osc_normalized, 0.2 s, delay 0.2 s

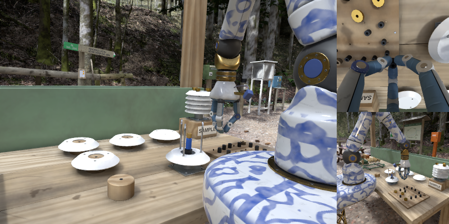R 402 -139 101, 0 -1 -100, 54 84 -1, 7, tips 0 -10 146, 10 6 146, -11 6 146. Camera -109 437 266, 80 -57 -16, -58 -82 4

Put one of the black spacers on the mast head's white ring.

[0.038, 0.259, 0.118, -0.006, 0.007, 0.019, 1.00, 0.000, 0.000, 0.000, 0.000, 0.000, 0.000, 0.000, 0.000, 0.000]
